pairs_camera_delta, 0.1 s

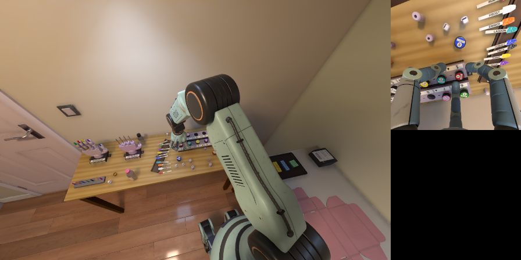R -94 101 837, 0 63 78, -83 -43 35, 42, tips 0 -29 146, 25 14 146, -25 14 147. Base. Camera 1506, 0 -63 -77

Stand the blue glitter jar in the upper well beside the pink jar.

position x=-10 y=+34 z=-6 rotation rx=-0.3 ry=-7.1 rz=-8.7 grip=+1 thumb thumb_x=+0 thumb_y=+0 thumb_z=+0 index index_x=+0 index_y=+0 index_z=+0 middle middle_x=+0 middle_y=+0 middle_z=+0 | base forward=+0 left=+0 turn_left=+0.0
